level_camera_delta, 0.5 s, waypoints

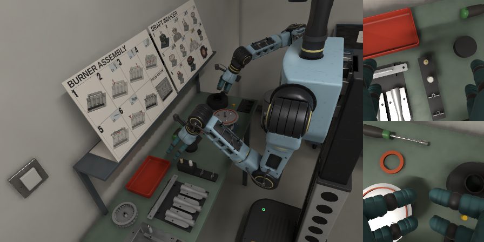R 113 690 1096, -49 87 12, 23 0 97, 12, tips 19 -14 109, 19 14 109, -19 15 109, -19 -14 109. L -85 691 720, -37 87 33, 66 0 75, 112, tips 19 66 131, 19 -66 131, -19 -66 131, -19 66 132. Base. Camera 876, -8 62 78, 99 13 0

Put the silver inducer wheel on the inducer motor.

R500500500500500500501t500500501i500501500m500500500r500499500 L364567399506452511500t500500500i500500500m500500500r500500500 B500500500
